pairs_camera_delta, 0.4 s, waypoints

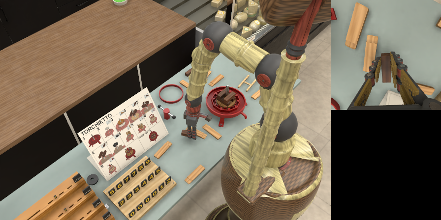R 148 126 1665, 6 64 76, -34 73 -59, 23. Base. Camera 1415, -5 -65 -76

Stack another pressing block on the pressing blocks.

position x=+101 y=-122 z=+1 rotation rx=+0.5 ry=+9.5 rz=+11.2 grip=-9 | base forward=+0 left=+0 turn_left=+0.0
